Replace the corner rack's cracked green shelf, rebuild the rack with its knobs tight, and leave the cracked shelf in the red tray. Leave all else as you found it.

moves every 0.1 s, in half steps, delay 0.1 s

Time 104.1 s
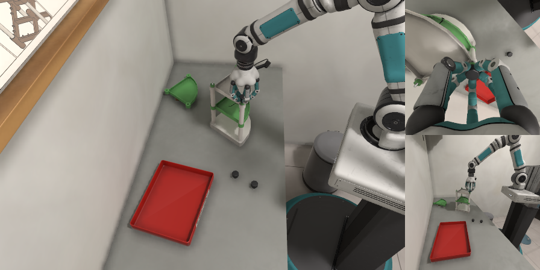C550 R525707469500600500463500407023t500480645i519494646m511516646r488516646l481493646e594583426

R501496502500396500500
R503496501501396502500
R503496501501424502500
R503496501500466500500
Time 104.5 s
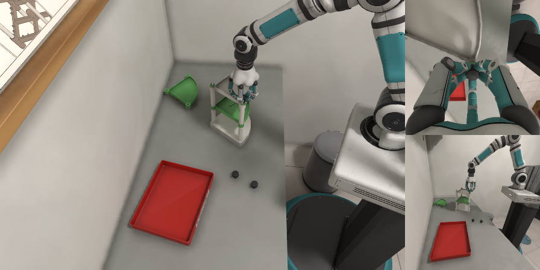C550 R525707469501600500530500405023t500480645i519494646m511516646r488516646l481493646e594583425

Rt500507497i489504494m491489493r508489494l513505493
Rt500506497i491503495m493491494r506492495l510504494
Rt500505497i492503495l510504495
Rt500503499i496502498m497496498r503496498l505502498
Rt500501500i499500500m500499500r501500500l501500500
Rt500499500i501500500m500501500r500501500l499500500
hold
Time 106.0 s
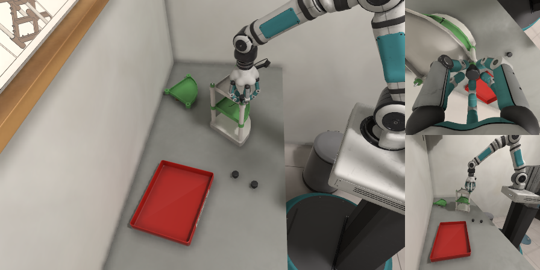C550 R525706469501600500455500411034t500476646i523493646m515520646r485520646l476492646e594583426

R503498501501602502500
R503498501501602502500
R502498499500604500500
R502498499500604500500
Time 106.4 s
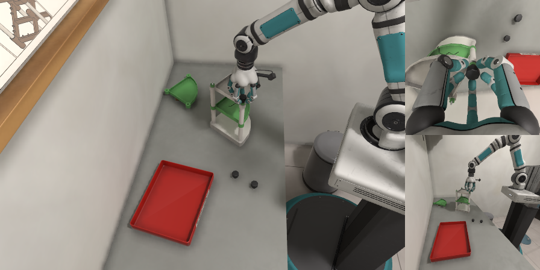C550 R525706469500600500403500477036t500474646i524492646m515521646r484521646l475492646e594583425

R503500501500604500500
R503498501500604500500
R503498501498604501500
R503498501500604500500
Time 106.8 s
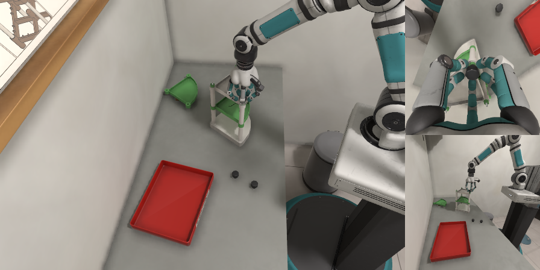C550 R525706469500600500410500544036t500474647i524492646m515521646r484521646l475492646e594583425

R503498501500604500500
R502498499501602502500
R503498501501602502500
R503500501500604500500
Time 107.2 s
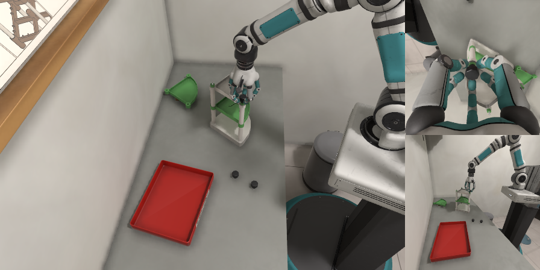C550 R525706469500600500466500594036t500474647i524492646m515521646r484521646l475492646e594583425

R503500501500604500500
R503498501500604500500
R503498501501604502500
R503498501501604502500
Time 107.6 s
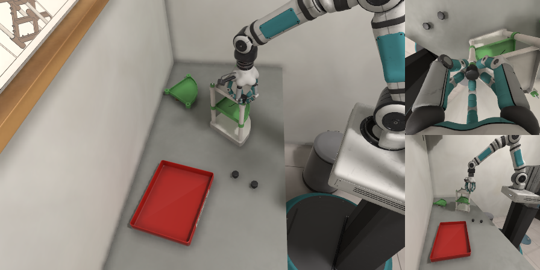C550 R525707469500600500551500586036t500474647i524492646m515521646r484521646l475492646e594583426

R502498499500604500500
R502498499500586500500
R503500501500546500500
R503498501500514500500
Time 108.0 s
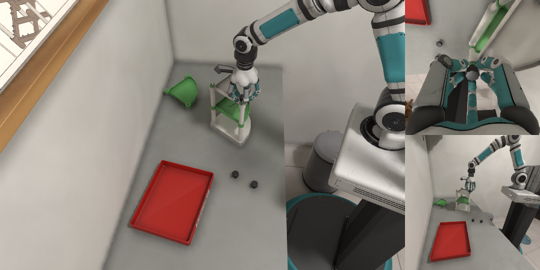C550 R525707469500600500593500536036t500474647i524492646m515521646r484521646l475492646e594583425

hold
hold
Rt500503500i499500500m499498500r501499500l502501500
Rt500505500i497501500m498496500r503497500l504502500
Rt500505500
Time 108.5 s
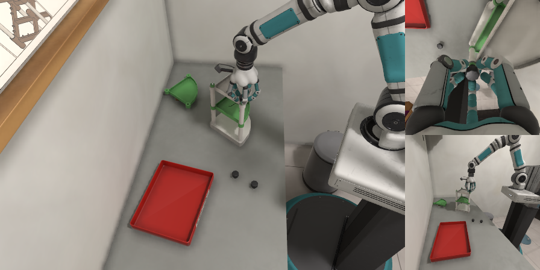C550 R525707469500600500594500533034t500475647i524492646m515520646r485520646l476492646e594583426

R504498500500492500500t500505500i496501500m497496500r503497500l504501500
R504498500500456500500t500504500i496501500m497497500r503497500l504501500
R503498501498418501500t500500499m497497500r503496500l504501500
R503500501498400501500t500500499i496501500m500500499r500501500l499500500
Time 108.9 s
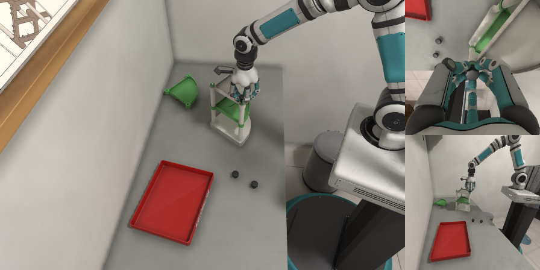C550 R525706469500600500589499546027t500479647i520493646m512517647r487518647l480493647e594583425

R503500501500396500500t500506498i496501498m497494497r503496497l505502497
R502498499500396500500t500511496i490503495m494489494r507491494l511505494
R502498499500396500500t500514494i485505491m491485491r511486491l517507491
R503498501500396500500l516506491
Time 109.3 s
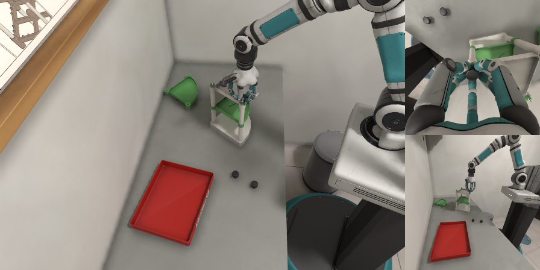C550 R525707469500600500523500597024t500481647i519494646m511517646r488517646l481493646e594583425

R503498501500396500500i486504492
R503498501500396500500m491486491r509487491
R503498501498396501500i486503492
R503498501500396500500
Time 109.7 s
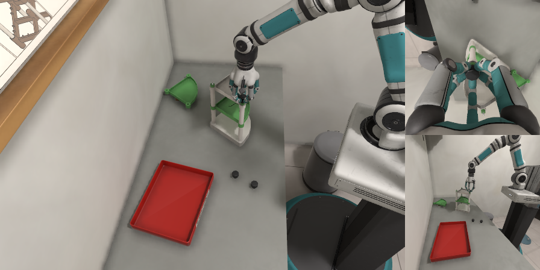C550 R525707469500600500448500585023t500481647i518494646m511516646r488516646l481494646e594583425

R501496502500396500500
R501496502500396500500
R503496501500396500500
R503496501500396500500
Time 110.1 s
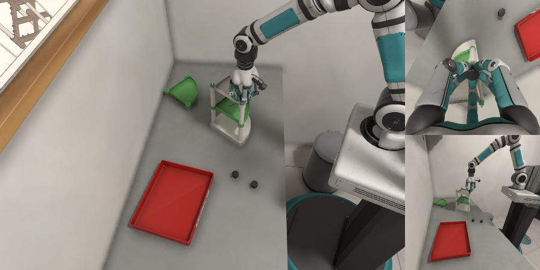C550 R525706469500600500406500533023t500481647i519494646m511516646r488516646l481493646e594583426

R501496502500396500500
R503496501500396500500
R503496501500396500500
R503496501500396500500
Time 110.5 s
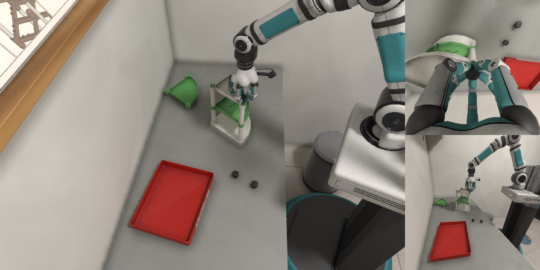C550 R525706469501600500414501449023t500481647i519494646m511516646r488516646l481494646e594583425

R503496501500396500500
R503496501498396501500
R503496501498396501500
R502496499500398500500
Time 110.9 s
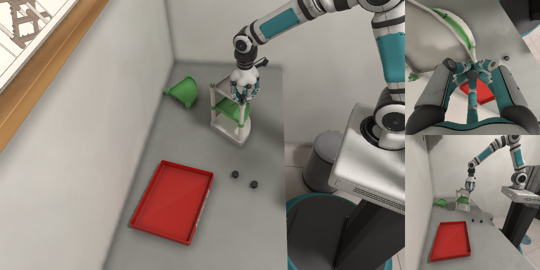C550 R525706469501600500475500403023t500481647i518494646m511516646r488516646l481494646e594583426

R502498499500398500500
R503498501500398500500
R503498501500426500500
R503498501501468502500
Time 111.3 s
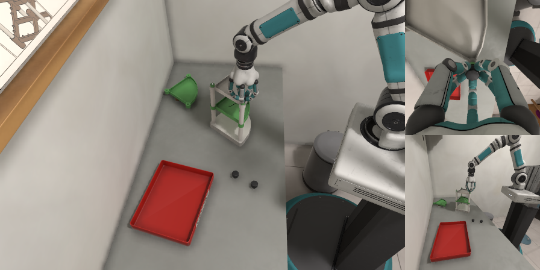C550 R525706469501600500547500412023t500481647i518494646m512516646r489516646l481494646e594583425

hold
hold
R502496499
R502492499
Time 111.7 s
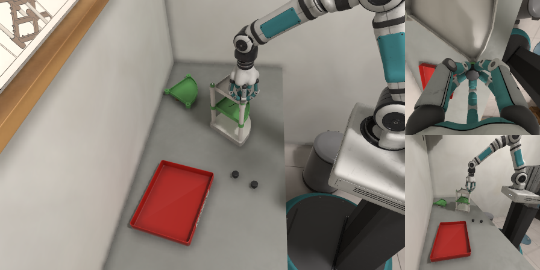C550 R525706469500600501553501415023t500481647i518494646m512516646r489516646l481494646e595583425

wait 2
R503498501
hold
R503496501
R503488501
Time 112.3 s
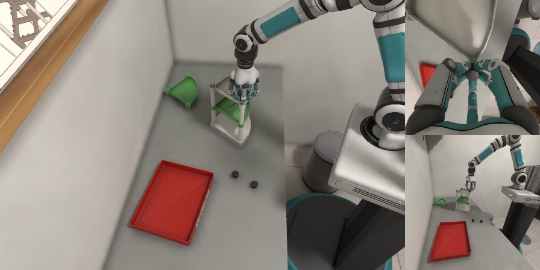C550 R525705469500600501553501415023t500481647i518494646m512516646r489516646l481494646e595583425

R503478501r508487492
R503472501
R503470496500504500500
R499470476499522498500
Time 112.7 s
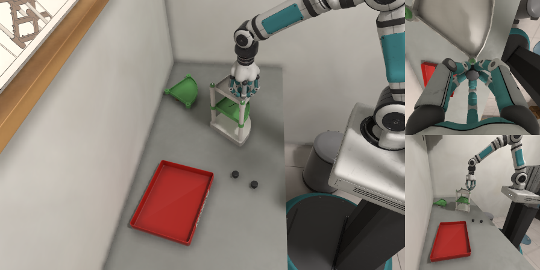C550 R525701469500600501553501415023t500481647i518494646m511516646r489516646l481494646e597582424

R491472453500542500500
R485498420500558500500
R482528397498566501500
R482562397498570501500
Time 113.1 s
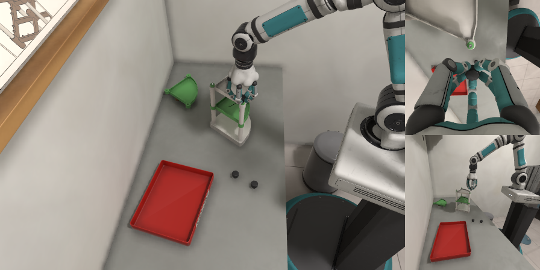C550 R522699456500600501521500402023t500481647i518494646m511516646r488516646l481494646e599580419

R484586409500572500500
R487598419500572500500
R487602423498570501500
R489604427499570503500
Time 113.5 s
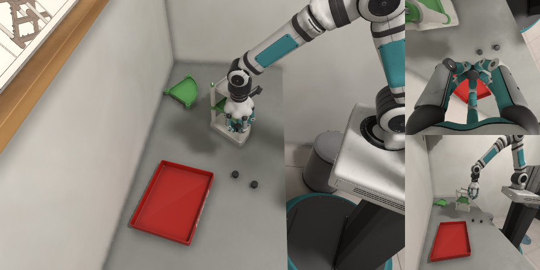C550 R518717436501600501468501405023t500481647i518494646m511516646r489516646l481494646e590583416

R490606429499572503500
R490606429499572503500
R488606430498572501500
R488606430498570501500
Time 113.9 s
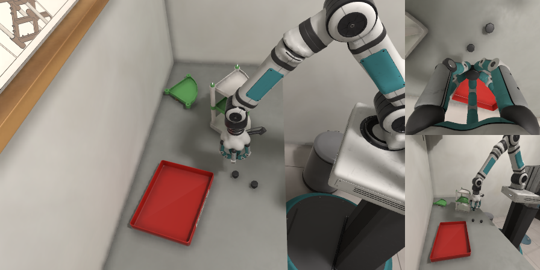C550 R514741420501600500425501434023t500481647i518494646m511516646r489516646l481494646e574593413

R490604433499570503500
R491598444499564503500
R494588458499556503500
R496570475498544501500
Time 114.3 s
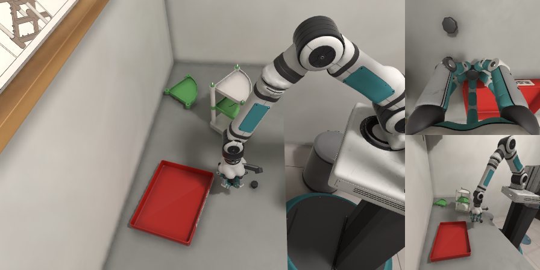C550 R511763407501600500402501478023t500481647i518494646m511516646r489516646l481494646e559608406

R500552487498532501500
R501534497501516502500
R502522499
R503510501498500501500
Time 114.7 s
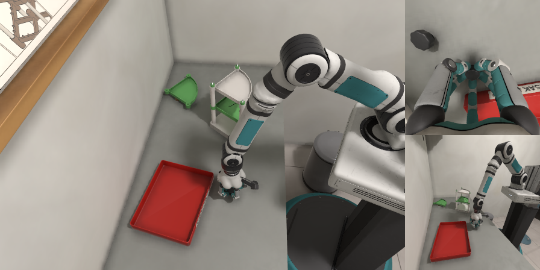C550 R511774404500600500400500497023t500481647i518494646m511516646r489516646l481494646e552617404

Rt500513493i485504492m491487492r507487493l515504492
R503504501500500500500
hold
hold
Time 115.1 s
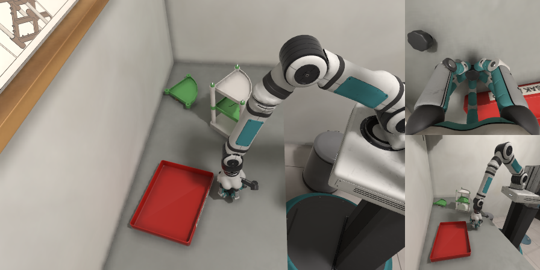C550 R511774404500600500400500498023t500481647i518494645m511516646r488516646l481494646e551618404

R503498501
hold
hold
hold
R503498501
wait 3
Rt500512494i486503492m492488493
R503500501t500506497i493501497m496494497r504494497l507502497
R503504501t500499500i500500501m500499500r500500501l500500501
Ri501500500m500501500r500501500l499500500
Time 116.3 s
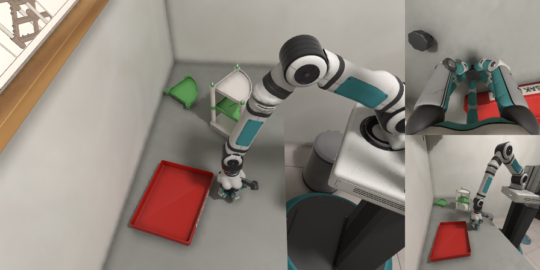C550 R511774404500600500400500497023t500481647i518494646m511516646r488516646l481493646e552618404

Rm500501500r499501500
Rt500500499i501500499m500501499l499500499
Rt500499499m501501499r499501499l499499499
Rt500494500i505498500m503504500r497504500l495498500
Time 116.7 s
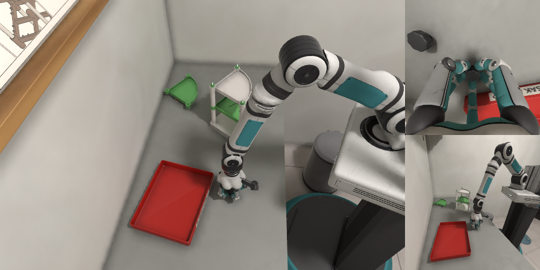C550 R511775404500600500400500497027t500479647i520494646m512518647r487518647l480493646e551618404

R501494502t500491500i508497500m505506500r495506499l493498500
R501474502t500494501i506498501m504504501r497504501l495499501
R503450501t500498500i503499501m502502500
R504436507i500500501
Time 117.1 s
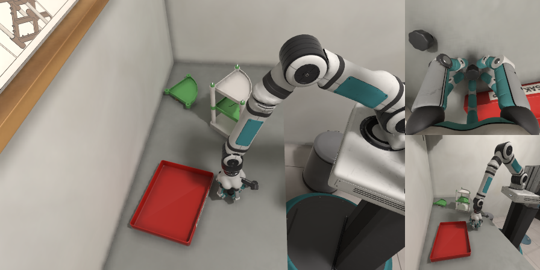C550 R511773404500600500400500497041t500471647i526492646m516523646r483523646l474491646e552617404

R502428517
R504414538
R507400557
R509394568
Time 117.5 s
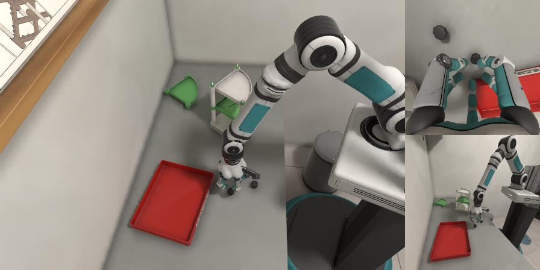C550 R511757408500600500400500497041t500472646i527491647m517523646r483523647l473491647e561605407

R509396572
R509398577
R507400578
R508400579
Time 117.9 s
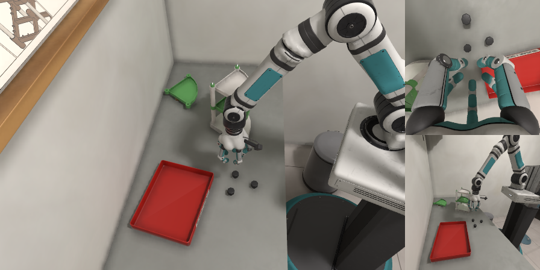C550 R513735424500600500400500497041t500472646i527492647m517523646r483523647l473491647e575592413

R509402581
R510404583
R509408586
R509422595
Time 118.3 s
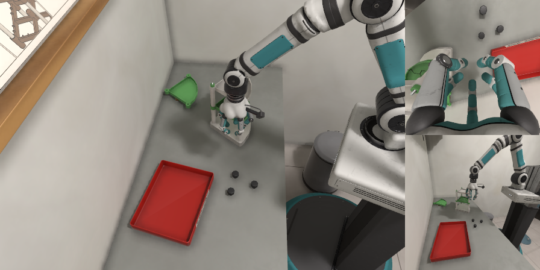C550 R515714441500600500400500497041t500472646i527492647m517523646r483523647l473491647e588584417

R510440605
R513464615
R515484623
R514494626
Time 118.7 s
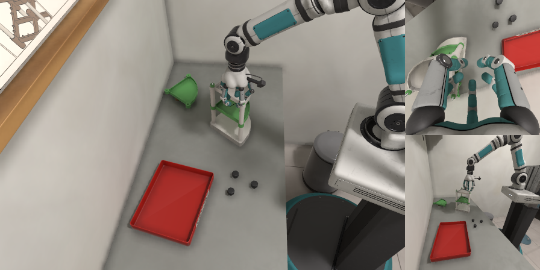C550 R517700463500600499400500497041t500472646i527492647m517523646r483523647l473491647e593583423

R513494627
R514494626
R513494624
R512496622
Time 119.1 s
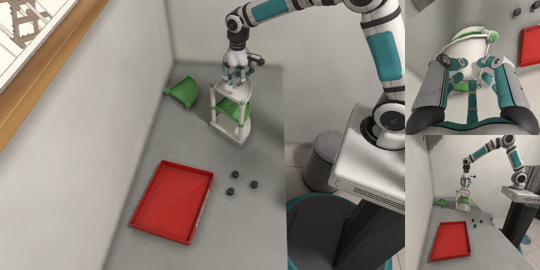C550 R520699491500600499400500497041t500472646i527492647m517523646r483523647l473491647e590589435

R513496620
R512496604
R512496587
R509496563
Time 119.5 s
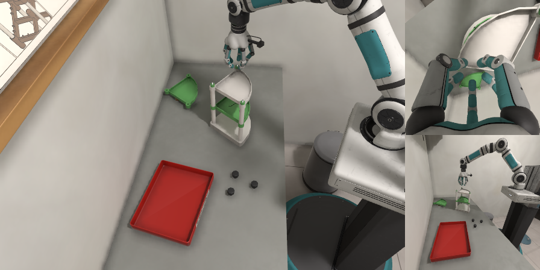C550 R522699514500600499400500497041t500472646i527492647m517523646r483523647l473491647e587597448

R505496545
R502496521
hold
hold
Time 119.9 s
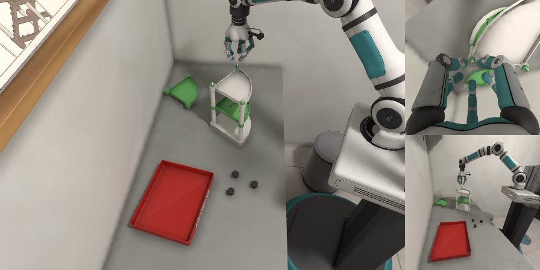C550 R524698527500600499400500497041t500472646i527492647m517523646r483523647l473491647e586602454

hold
hold
hold
R501500497
hold
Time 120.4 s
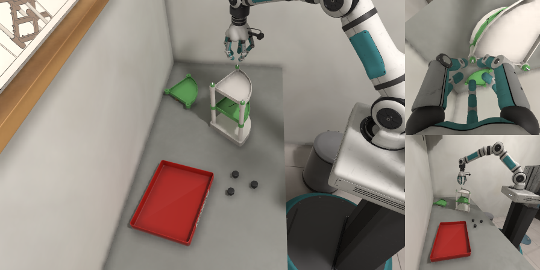C550 R523698527500600500400500497041t500472646i527492647m517523646r483523647l473491647e586602453

hold
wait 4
R502518499t500503500i496501500m499498501r503496500l504501500
R504538498t500505500i495501500m498497501l505502500
R504550498i496501500m497496500
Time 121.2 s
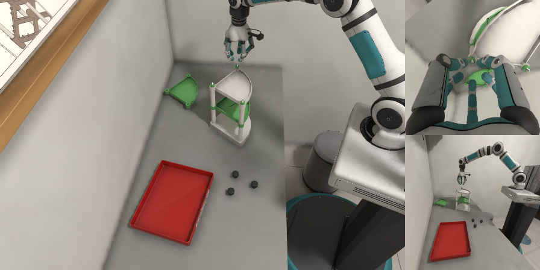C550 R523700526500600500400500497040t500472646i526492647m516523646r483522647l474491647e586602454

R502550499t500502499i496501498m498497498r503496498l504501498
R504542498t500506498i491503496m494492496r506492496l509503496
R502530499t500501500i500501500m499499500r501500500l501500500
R502516499i502499501r499502501l498499501
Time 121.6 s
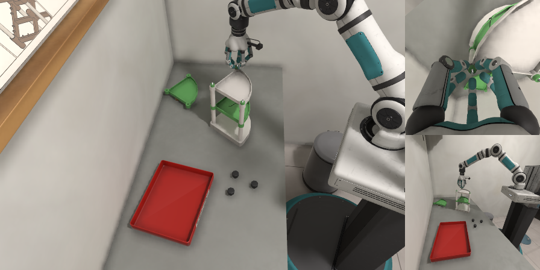C550 R523710526500600500400500497030t500477646i521493646m514519646r487518646l479493646e584606456

hold
Ri502499501
hold
Rt500501500i500500501m500499500r500499500l501500500
Rt500504500i496502500m498496500r503496500l504502500
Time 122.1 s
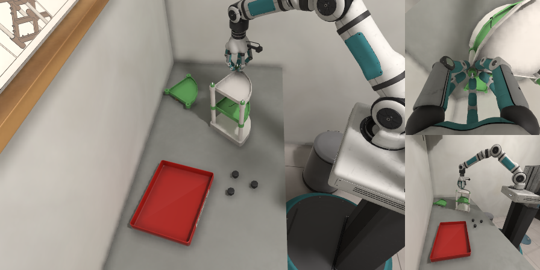C550 R523713526500600500400500497029t500478646i522493646m513518646r487518646l478493646e584606456

Rt500508500i492503500m495494500r505493500l507503500
Ri495502499m494493500r503496500l509503500
Ri495502500m497496500r503496500l505501500
Rt500503500m500499500r501499500l503501500
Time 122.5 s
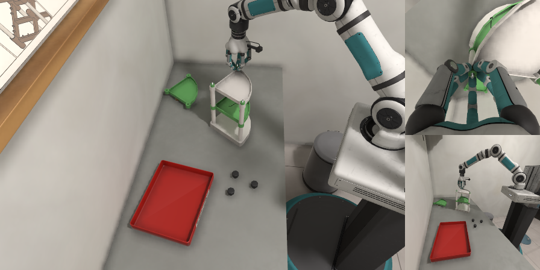C550 R523713526500600500400500497017t500484647i516495646m509513647r490514647l485495647e584606456

Rt500504498i494502497m496495496r504495497l505502497
Rt500506496i491503494m494491493r506492494l509503494
Rt500507496i491503494r506491494l510503494
Rt500507496i491503495m494491494r506491494l510503494
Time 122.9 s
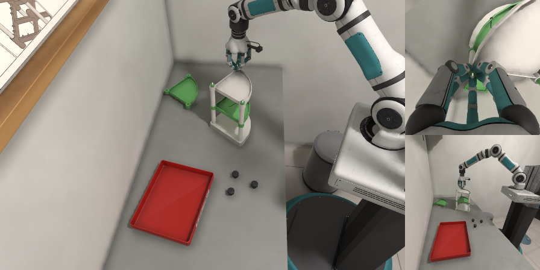C550 R523713526500600500400500497014t500485646i513496646m508512646r492512646l486496646e584606456

Rt500508496i490504494m494490494r506490494l511504494
Rt500509495i488504493m493489493r507489493l512504493
Rm492488492r508488492l513505492
R502496499
R502486499
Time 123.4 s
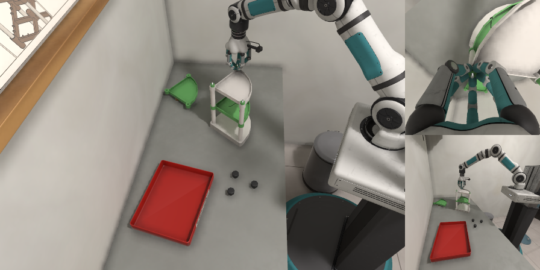C550 R523713526500600500400500497013t500486646i513496646m508512646r492512646l487495646e584606456

R502474499
R502468499
R502468499
R502470499
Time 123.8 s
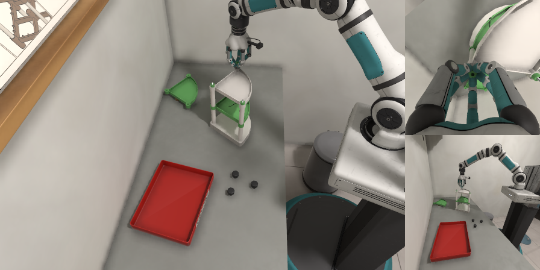C550 R524708526500600500400500497013t500486646i513496646m508512646r492512646l487496646e584605455

R500470496
R486468478m493489493r507489493l512505493
R469468453
R448478423
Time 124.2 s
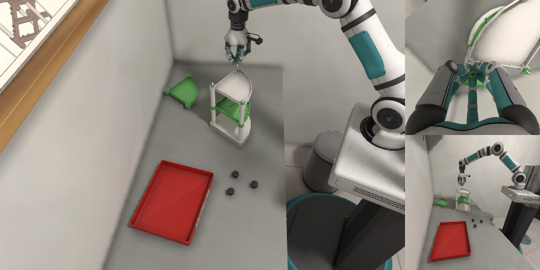C550 R521702523500600500400500497013t500486646i513496646m508512646r492512646l487496646e585602453

R433490402
R423498392
R424502391
R425504392
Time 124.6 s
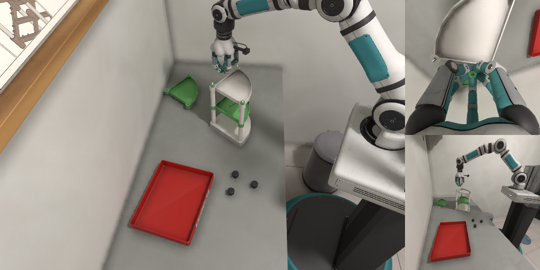C550 R506700502500600500400500497013t500486646i513496646m508512646r492512646l487496646e581599444

R425506392
R426520394t500510495i488505493m494488493r506488493
R432536400
R441564414
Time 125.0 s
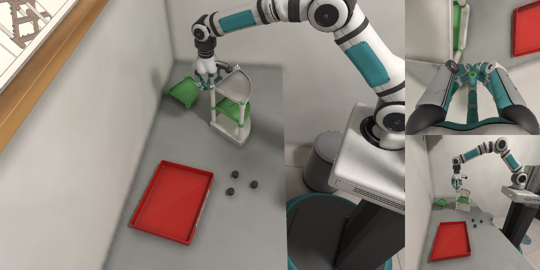C550 R489703480501600500400501497013t500486646i513496646m508512646r492512646l487496646e573601436

R450590427
R460606442
R470614455
R483622473
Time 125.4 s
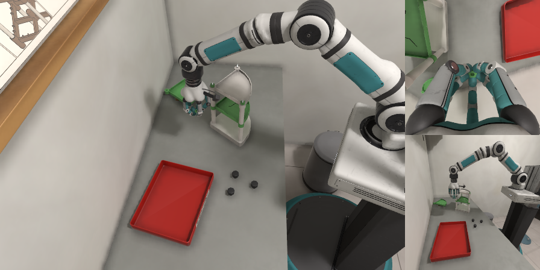C550 R478724464501600500400501497013t500486646i513496646m508512646r492512646l487496646e562610431

R494628489
R503632501
R504630503
R504618503
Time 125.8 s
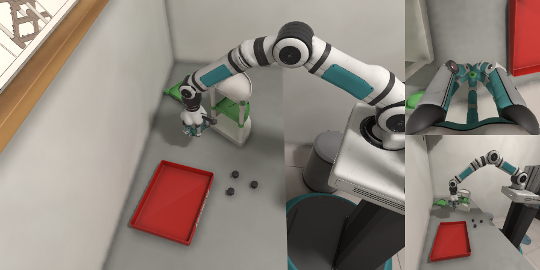C550 R476748462501600500400501497013t500486646i513496646m508512646r492512646l487496646e553626433

R504600503
R504578503
R503556501
R503538501
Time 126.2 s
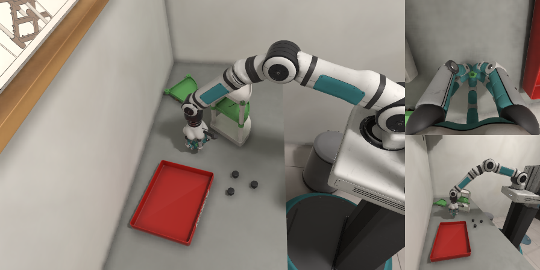C550 R476773462501600500400501497013t500486646i513496646m508512646r492512646l487496646e548641435

R503524501
R503510501
R503502501
hold
